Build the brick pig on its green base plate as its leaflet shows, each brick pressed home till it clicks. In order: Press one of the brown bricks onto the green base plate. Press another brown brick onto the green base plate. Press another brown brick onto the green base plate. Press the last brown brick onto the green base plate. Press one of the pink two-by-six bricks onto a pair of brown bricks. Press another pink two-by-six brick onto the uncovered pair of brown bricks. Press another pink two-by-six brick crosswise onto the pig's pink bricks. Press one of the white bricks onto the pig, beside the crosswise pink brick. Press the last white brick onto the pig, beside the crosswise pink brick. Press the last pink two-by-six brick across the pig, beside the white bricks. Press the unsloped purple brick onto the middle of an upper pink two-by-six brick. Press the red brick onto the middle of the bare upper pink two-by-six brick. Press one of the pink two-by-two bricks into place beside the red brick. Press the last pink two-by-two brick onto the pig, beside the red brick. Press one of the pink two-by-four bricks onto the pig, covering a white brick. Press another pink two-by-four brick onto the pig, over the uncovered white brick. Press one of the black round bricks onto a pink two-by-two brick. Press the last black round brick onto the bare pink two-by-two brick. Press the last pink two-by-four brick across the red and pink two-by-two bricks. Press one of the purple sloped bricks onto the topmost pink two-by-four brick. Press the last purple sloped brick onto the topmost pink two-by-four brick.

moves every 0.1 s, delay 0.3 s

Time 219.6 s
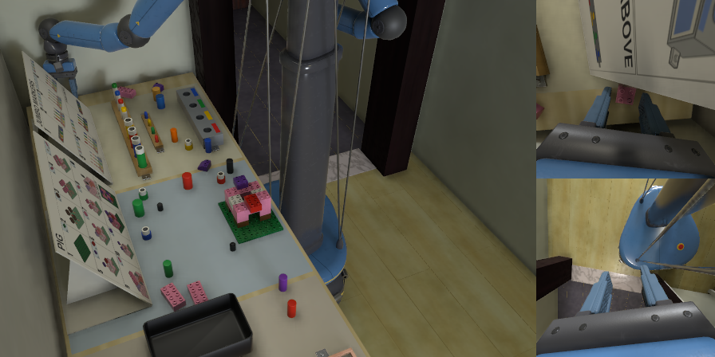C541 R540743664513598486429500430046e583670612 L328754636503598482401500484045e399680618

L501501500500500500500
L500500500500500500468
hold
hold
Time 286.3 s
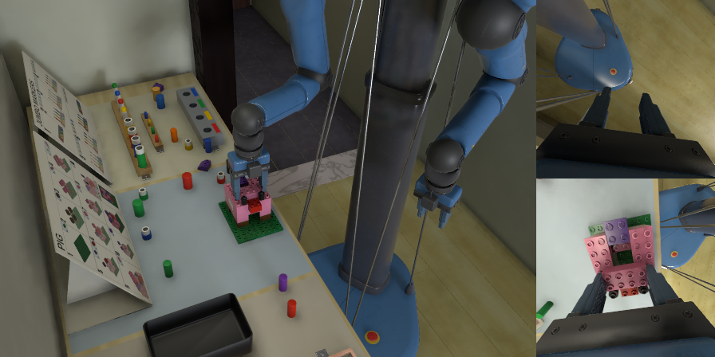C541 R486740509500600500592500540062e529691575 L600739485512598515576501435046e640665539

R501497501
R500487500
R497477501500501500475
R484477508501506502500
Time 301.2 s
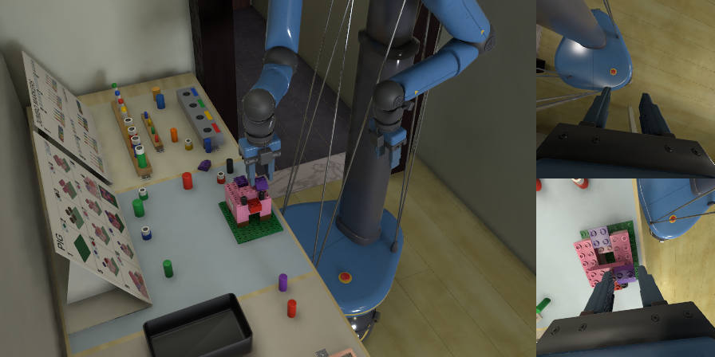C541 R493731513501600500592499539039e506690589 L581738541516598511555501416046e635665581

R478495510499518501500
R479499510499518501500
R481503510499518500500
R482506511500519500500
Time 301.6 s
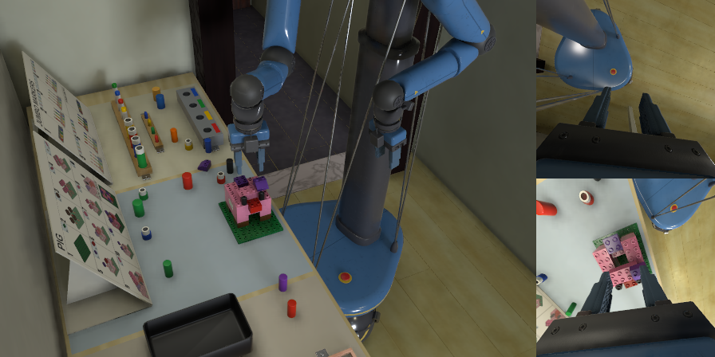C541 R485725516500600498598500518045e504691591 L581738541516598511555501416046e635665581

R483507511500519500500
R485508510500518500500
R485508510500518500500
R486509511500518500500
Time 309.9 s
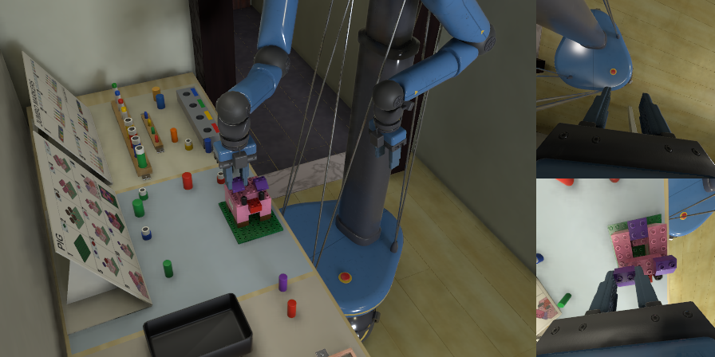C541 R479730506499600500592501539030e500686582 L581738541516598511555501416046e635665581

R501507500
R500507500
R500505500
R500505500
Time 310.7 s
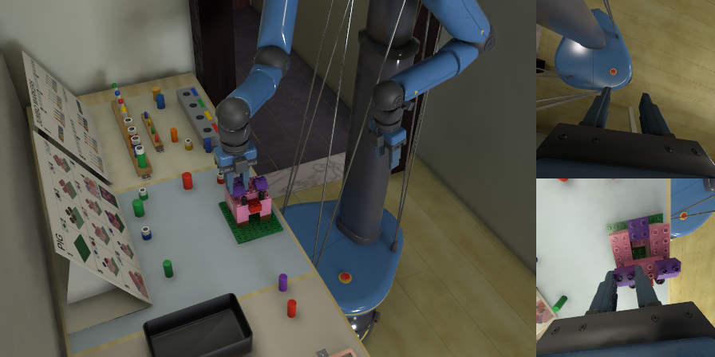C541 R479734506500600500592500539030e500686582 L581738541516598511555501416046e635665581

R499512499
hold
hold
hold
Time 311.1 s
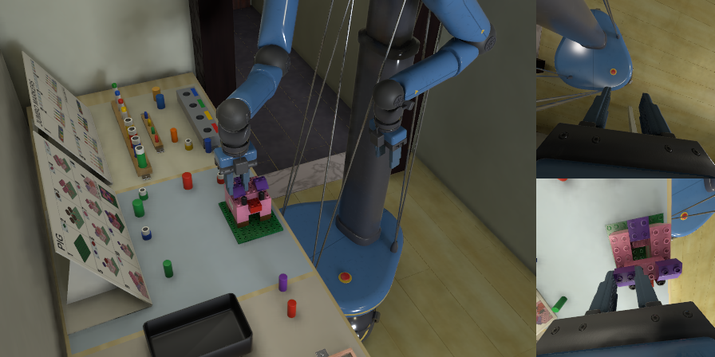C541 R479735506500600500592500539030e500686582 L581738541515598511555500416046e635665581

R500507500500500500510
R500502500500500500509
R500501500
hold
hold
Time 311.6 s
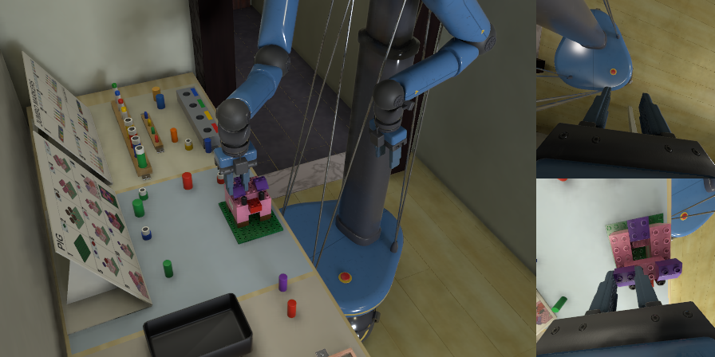C541 R479735506500600500592500539030e500686582 L581738541515598511555500416046e635665581

R501496501
R501486501
R498476498
R487471488
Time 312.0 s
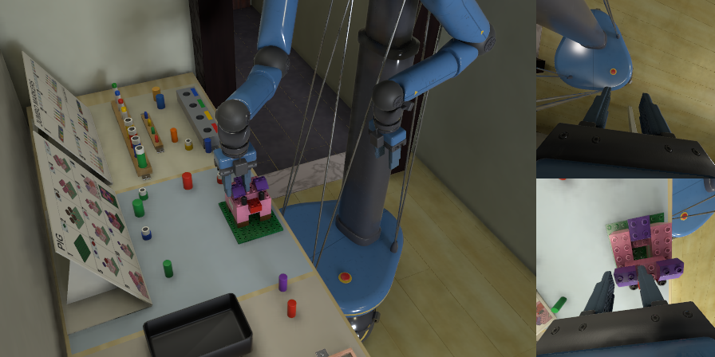C541 R479735506500600500592500539039e500686582 L581738541516598511555501416046e635665581

R476469477
R471469472
R470471473
R473474476
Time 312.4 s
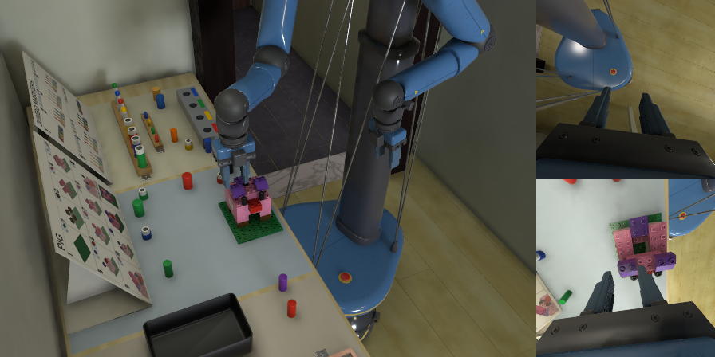C541 R477726504500600500592500539039e499684579 L581738541516598511555501416046e635665581

R477478479
R483483484
R488489490
R494494495
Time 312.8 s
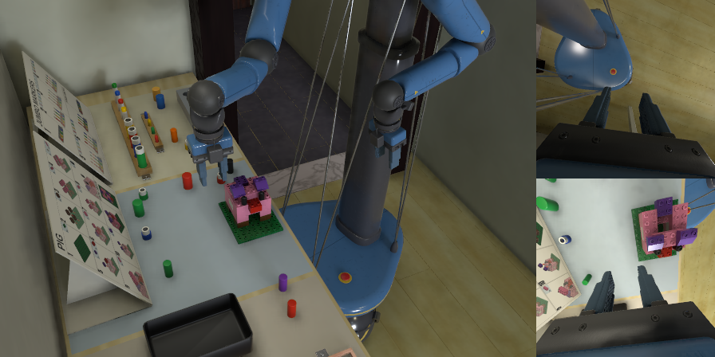C541 R464714492500600500592499539039e491672566 L581738541516598511555501416046e635665581

hold
R500500500
hold
hold
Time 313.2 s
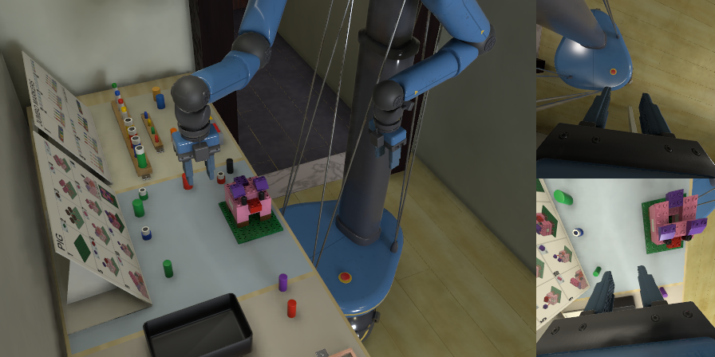C541 R459708487500600500592500539039e487665560 L581738541516598511555501416046e635665581

hold
hold
hold
hold
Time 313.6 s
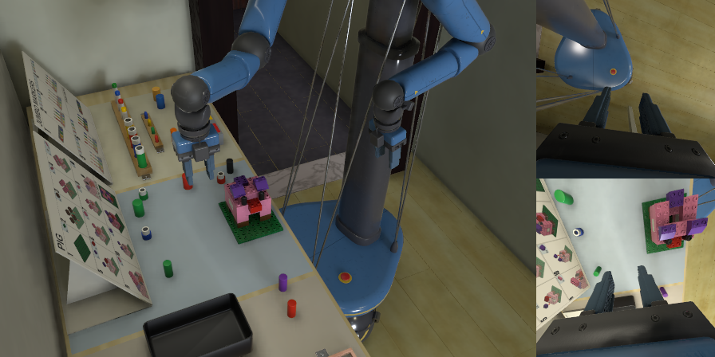C541 R459708487500600500592500539039e487665560 L581738541516598511555501416046e635665581

hold
hold
hold
hold
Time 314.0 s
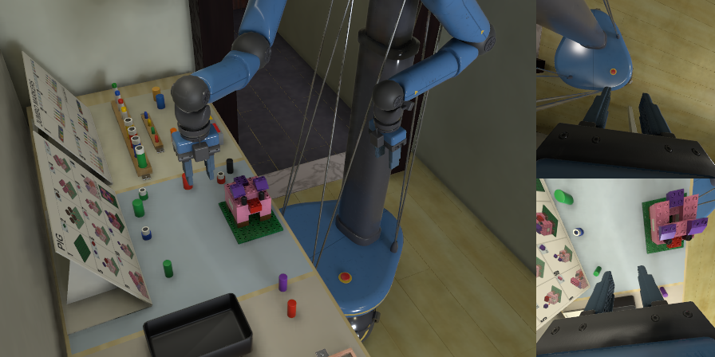C541 R459709487500600500592500539039e487665560 L581738541516598511555501416046e635665581

done
